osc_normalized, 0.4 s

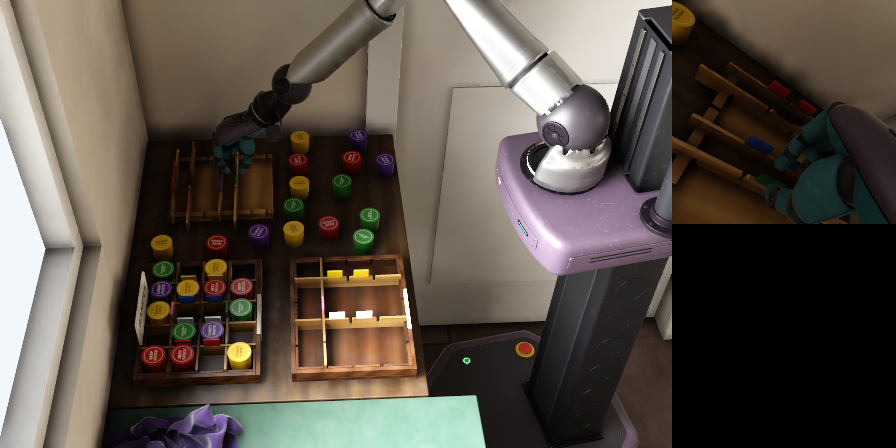R 592 -331 62, 5 -1 -100, 97 -24 5, 6, tips 15 32 125, 16 62 126, 6 44 74, -10 40 66, -21 39 59. Base. Camera 687 1018 1287, -15 -68 -72, -98 22 0

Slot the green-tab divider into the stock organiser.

[0.000, 0.000, -0.074, 0.000, 0.000, 0.000, 0.88, 0.000, 0.000, 0.000, 0.000, 0.000, 0.000, 0.000, 0.000, 0.000, 0.000, 0.000, 0.000, 0.000, 0.000, 0.000, 0.000, 0.000, 0.000]
